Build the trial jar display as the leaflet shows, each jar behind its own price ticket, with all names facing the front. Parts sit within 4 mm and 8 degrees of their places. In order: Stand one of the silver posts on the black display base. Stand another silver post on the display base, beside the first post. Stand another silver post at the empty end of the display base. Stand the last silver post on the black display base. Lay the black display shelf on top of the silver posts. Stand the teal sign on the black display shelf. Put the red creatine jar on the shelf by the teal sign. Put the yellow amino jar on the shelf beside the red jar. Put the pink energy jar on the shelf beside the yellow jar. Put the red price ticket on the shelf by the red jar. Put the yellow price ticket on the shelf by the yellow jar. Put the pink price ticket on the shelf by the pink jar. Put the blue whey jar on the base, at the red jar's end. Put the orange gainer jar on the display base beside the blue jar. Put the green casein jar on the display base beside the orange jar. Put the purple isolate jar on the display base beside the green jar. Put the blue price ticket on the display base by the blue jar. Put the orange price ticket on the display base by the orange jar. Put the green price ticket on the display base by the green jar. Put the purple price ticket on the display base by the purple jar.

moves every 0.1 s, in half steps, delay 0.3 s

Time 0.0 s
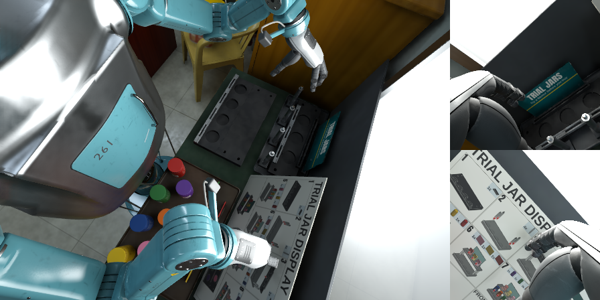C568 R515620242500600500594500465096t515488623i521606624m504606625e449621220 L553607346500600500406500535096t515512623i521394624m504394625e499608397

hold
R500494500 L500494500
R500480500e498484509 L500480500e498474509
R500464500e494470516 L500464500e494452514
R498452501e495460518 L498452501e496442514
R498446501e501458518 L498446501e500442508
R500450500e501458516 L500450500e500446506
R502458499e495460512 L502458499e496450507
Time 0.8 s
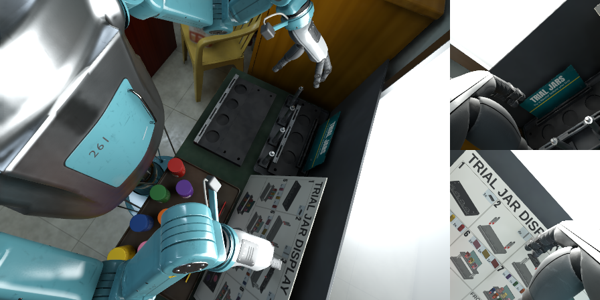C568 R515614242500600500594500465096t515488623i521606624m504606625e449618221 L553601346500600500406500535096t515512623i521394624m504394625e499603398

R500460500e495462512 L500460500e494450508
R500460500e494464514 L500460500e494450508
R500470500e488468516 L500470500e490454509
R500486500e490482514 L502486499e491470511
R500498500e495498510 L500498500
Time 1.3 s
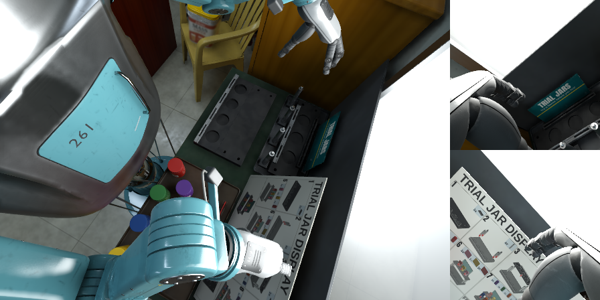C568 R515601242500600500594500465096t515488623i521606624m504606625e449607225 L553589346500600500406500535096t515512623i521394624m504394625e499588400

hold
hold
hold
hold
B495504492
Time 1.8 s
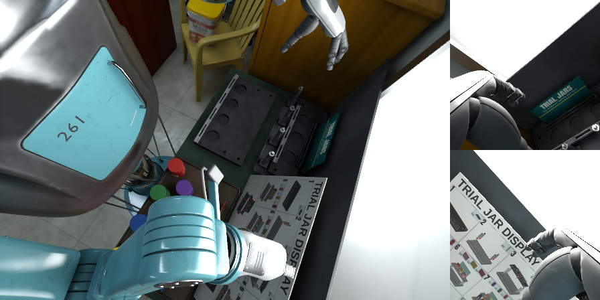C568 R515599241500600500594500465096t515488623i521606624m504606625e447603229 L553586346500600500406500535096t515512623i521394624m504394625e498582402

B486511476
B478518463
B477519461
B483514472
hold
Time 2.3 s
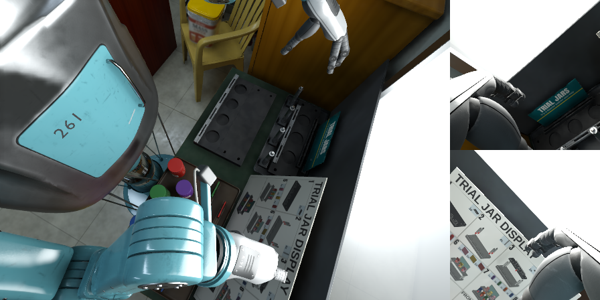C568 R510599240500600500592500460096t515488623i521606624m504606625e443603230 L553586343500600500408500540096t515512623i521394624m504394625e499582402

hold
hold
hold
hold
hold
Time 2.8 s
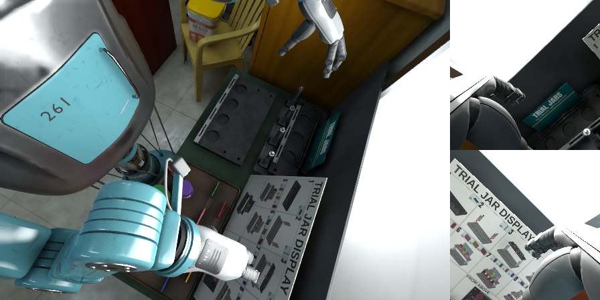C568 R502599241500600500589500454096t515488623i521606624m504606625e432603237 L551586341500600500411500546096t515512623i521394624m504394625e502582403

hold
hold
hold
R492502502499494498500 L498510494500504500500t500499500i500501500m500502500
R486508502501486496500e475508480 L498522486500510500500t500493501i500507501m500507500
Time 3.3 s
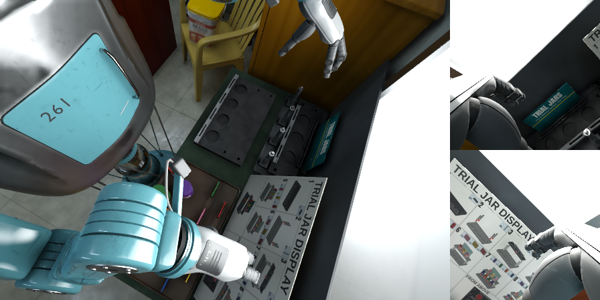C568 R502599241500600500589500454096t515488623i521606624m504606625e432603236 L551586341500600500411500546096t515512623i521394624m504394625e502582403

R478514503502478493500e460510464 L497534478500514500500t500489501i500512501m500512500
R472518504502472491500e447510456 L496542472500518500500t500486501i500514501m500512500
R467520508502468491500e436510455 L496554466500524500500t500487500i500512500m500512500
R465520509502466491500e430510463 L497560461500526500500t500488500i500511500m500512500
R463522509503466491500e427514474 L496564459500528500500t500487500i500511500m500512500
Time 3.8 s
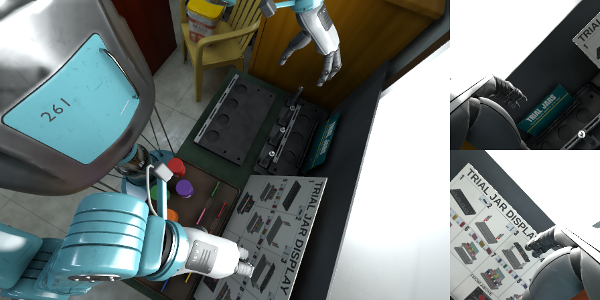C568 R498601242504600501594497465096t515488623i521606624m504606625e427604233 L550591338500600500415500553086t515504624i521404625m504402625e501584403

R462522507503464489500 L494566460500528500500t500486500i500512500m500512500
R464522507503464489500 L494566460498528501500t500488500i500512500m500512500
R465520509503464491500 L494564458498528501500t500501500i500501500m500501500
R465522509502464491500 L496566459499528498500t500494499i500505499m500503499
R464522507501466489500 L496566459499528498500t500501500i500503500m500502500
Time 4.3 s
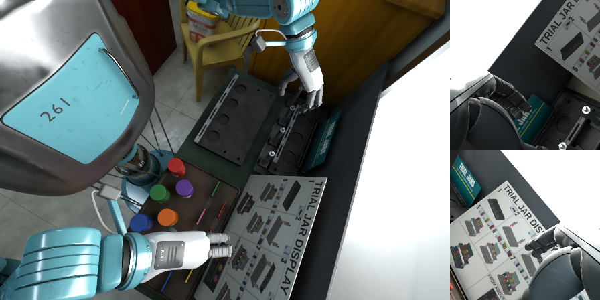C568 R489606245513599504599488497096t515488623i521606624m504606625e409607223 L549608327500600500431500572048t515484624i521422626m504420625e498590400

R464522507503466489500 L494564460500528500500t500496500m500505500
R464522507503464491500 L494564458500528500500t500497500m500504500
R464522507502464491500 L496562459500528500500t500491499i500505499
R464522507502464491500 L497560461500526500500t500499500i500501500
R464522507503466491500e451484490 L496552468498522501500t500496500i500503500m500502500
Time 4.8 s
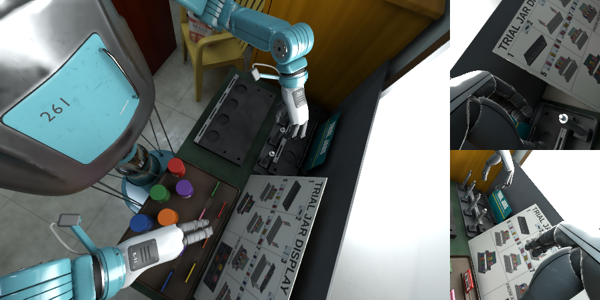C568 R479612247520597511593478529096t515488623i521606624m504606625e390607219 L548625316500600500452500588038t515480624i521428625m504426625e496595394

R466520506503466489500e458486492 L496540474498518499500t500503500i500498500m500501500
R468520505501468489500 L497528482499512498500t500502500
R472518504502472491500 L498520488500508500500i500498500
R480512504501480496500 L500512492
R487508504501486498500 L499504498500502500500
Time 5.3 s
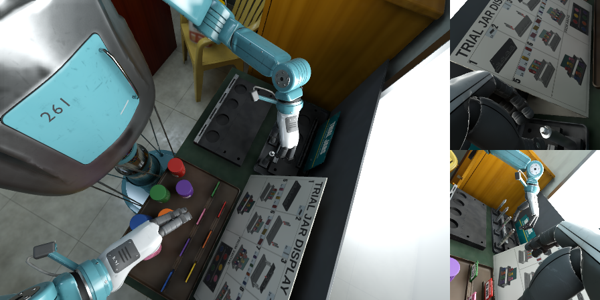C568 R470617249524595520577469556096t515488623i521606624m504606625e376602215 L547639307500600500472500596031t515476624i521431625m504429625e496598386

hold
R498502501500498500500
L500500500
hold
L500502500
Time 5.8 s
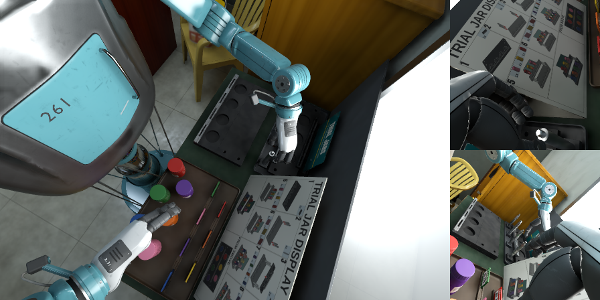C568 R466620250524594524567466566096t515488623i521606624m504606625e372600214 L546641306500600500474500597034t515478624i521429625m504429625e497599384

L498514501
L498528499t500498500i500503500m500502500
L498542499i500501500m499500500
L498552501t500494499i500504499m500501500
L500554500t500498500i500502500m500502500
L500550500t500498500i500502500m500501500
L500540500t500501501i500500501m500501501
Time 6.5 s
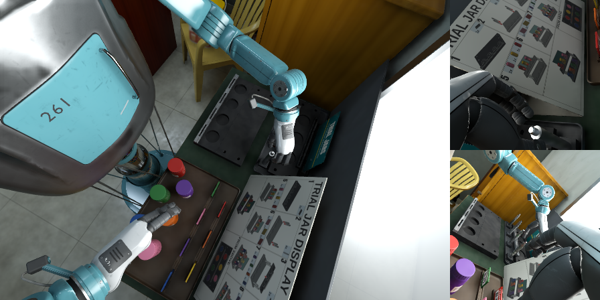C568 R466620250524594524567466566096t515488623i521606624m504606625e372600214 L546647306500600500474500597031t515477624i521431625m504430625e495600383

L500528500t500499500i500501500m500501500
L500512500t500494499i500504499m500502499
Lt500499500i500499500m500501500
L500500500t500501500i500499500
Lt500501501i500501501m500501501
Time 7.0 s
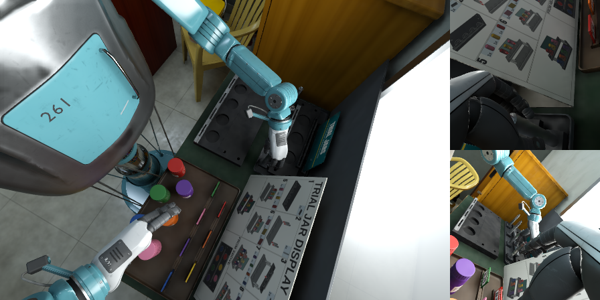C568 R466620250524594524567466566096t515488623i521606624m504606625e372600214 L546658306500600500474500597028t515474624i521432626m504431626e493602380

Lt500494500i500505500m500507500
Lt500491500m500505500
Lt500496500i500506500m500506500
Lt500497500i500505500m500505500
Lt500501500i500501500m500501500
Lt501495499i500501499m500501499
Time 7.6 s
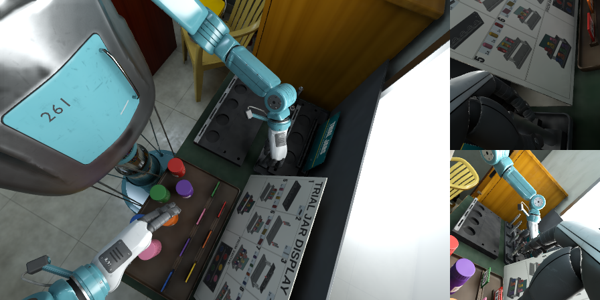C568 R466620250524594524567466566096t515488623i521606624m504606625e372600214 L546659306500600500474500597016t515468624i521437625m504437625e493603380

Lt501491497i500503498
Lm500502498
Lt500492498i500506499m500504499
hold
Li499506498
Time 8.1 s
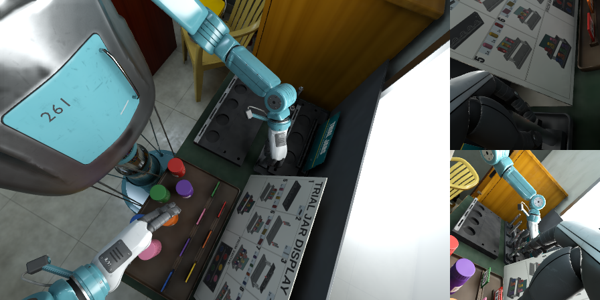C568 R466620250524594524567466566096t515488623i521606624m504606625e372600214 L546659306500600500474500597012t515466624i521439625m504439625e493603380

Lt501491498i499506498
L500496500t501490497m501504498
L500482500
L498466501
L483458505
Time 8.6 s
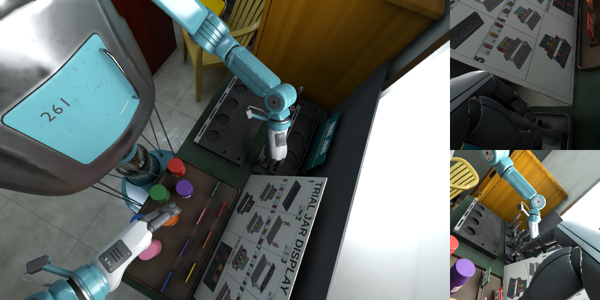C568 R466620250524594524567466566096t515488623i521606624m504606625e372600214 L546659306500600500474500597010t515465624i521440625m504440625e493603380

L463460509
L436470517
L413482522
L399488524
L397492525
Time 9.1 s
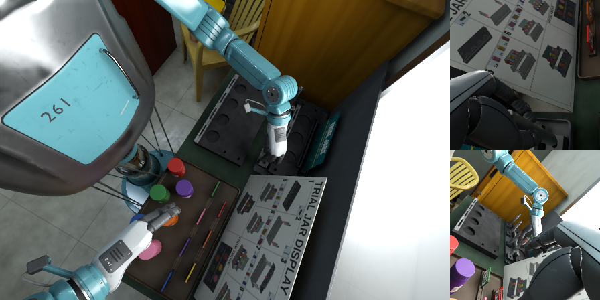C568 R466620250524594524567466566096t515488623i521606624m504606625e372600214 L542651307500600500474500597010t515465624i521440625m504440625e492602385

L404502523
L418510521
L445518512
L473522506
L490516501
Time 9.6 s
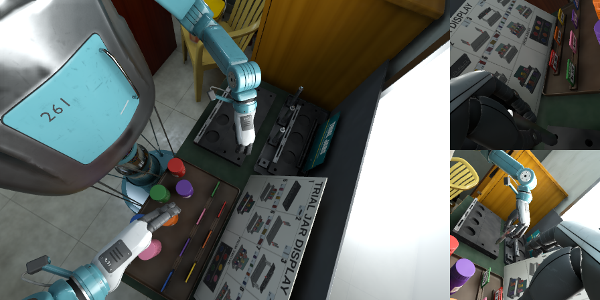C568 R466620250524594524567466566096t515488623i521606624m504606625e372600214 L517648313500600500474500597010t515465624i521440625m504440625e480604401

hold
hold
hold
L499508502
L499514504499500502500
